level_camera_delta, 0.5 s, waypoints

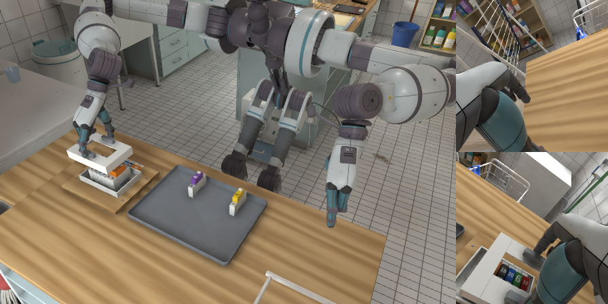R -413 692 897, 0 100 -1, -49 -1 -87, 64, tips 22 0 153, 22 112 155, 9 56 79. L 258 630 587, 1 100 1, 19 -1 98, 61, tips 21 -3 153, 21 -113 155, 9 -54 93. Camera 848, 1 63 78, 100 -1 0

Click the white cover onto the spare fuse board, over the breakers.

R525538488486500508485t502519501i500483500m500499501 L501500500500500500499t500500500i500500500m500500500
